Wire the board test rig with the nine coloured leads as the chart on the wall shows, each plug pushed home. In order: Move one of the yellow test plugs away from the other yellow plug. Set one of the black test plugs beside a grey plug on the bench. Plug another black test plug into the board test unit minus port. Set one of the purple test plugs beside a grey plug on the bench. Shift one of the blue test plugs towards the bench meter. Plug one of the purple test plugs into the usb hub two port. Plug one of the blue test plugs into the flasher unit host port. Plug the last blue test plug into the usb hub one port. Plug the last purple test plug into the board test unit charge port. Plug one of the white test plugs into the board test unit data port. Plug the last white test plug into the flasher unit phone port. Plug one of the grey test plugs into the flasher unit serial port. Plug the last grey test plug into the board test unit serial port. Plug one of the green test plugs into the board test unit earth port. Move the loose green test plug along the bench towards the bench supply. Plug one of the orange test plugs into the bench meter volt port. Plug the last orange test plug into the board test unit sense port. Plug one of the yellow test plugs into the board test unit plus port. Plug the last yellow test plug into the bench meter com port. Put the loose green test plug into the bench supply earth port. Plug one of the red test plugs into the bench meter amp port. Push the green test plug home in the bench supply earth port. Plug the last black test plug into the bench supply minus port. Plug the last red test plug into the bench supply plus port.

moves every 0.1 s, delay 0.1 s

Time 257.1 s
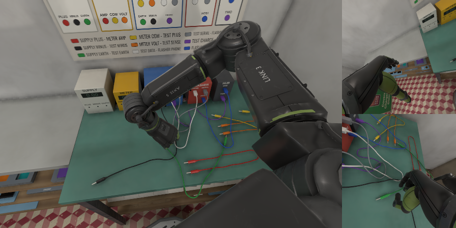C550 R492631332481594528595525481010t517529606i518565608m506544574r490540566l478539560e539546340 L391579257500600500550500413096t515512623i521394624m504394625r487393622l472396602e384553166 E471550

R499501502508477490500
R499502503509477492500
R500502503509477493500
R500502502509477494500e482496495
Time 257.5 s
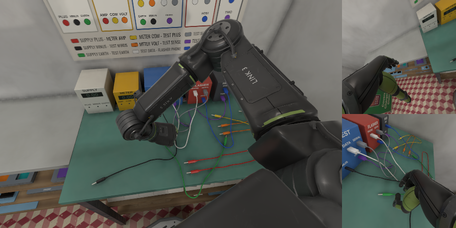C550 R492632334484593532598511518010t517529606i518565608m506544574r490540566l478539560e530545339 L391579257500600500550500413096t515512623i521394624m504394625r487393622l472396602e384553166 E471549

R499503502509477496500
R500505502506483498500
R501506501503490500500
R501504500
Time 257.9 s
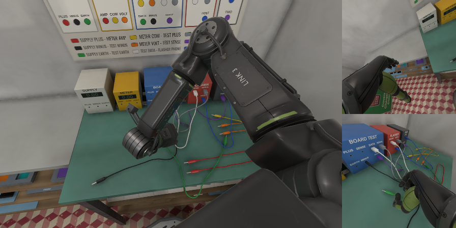C550 R491634336479590537587500549010t517529606i518565608m506544574r490540566l478539560e525544337 L391579257500600500550500413096t515512623i521394624m504394625r487393622l472396602e384553166 E471550

R501501499500499500500
hold
hold
R499506505500501500500
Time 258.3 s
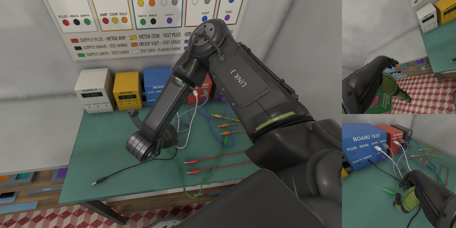C550 R491635335477590537585500552010t517529606i518565608m506544574r490540566l478539560e524544337 L391579257500600500550500413096t515512623i521394624m504394625r487393622l472396602e383553166 E471549

R496513509e500515501
R496516510500501500500e503521502
R497515509e502517502
R498512505
